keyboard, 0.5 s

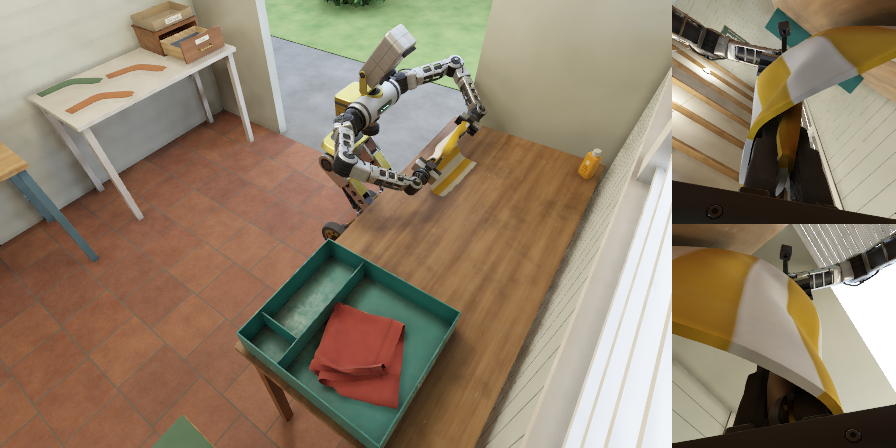R 377 1054 1306, 61 0 80, -73 -39 56, 12. L 503 1054 1474, -60 0 -80, 73 39 -55, 10. Base. Camera 1180, -4 74 67, 100 5 0

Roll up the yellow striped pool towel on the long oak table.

R> d5 f1 s4 i11 j15 x5 L> d5 f2 s4 i11 j15 x4
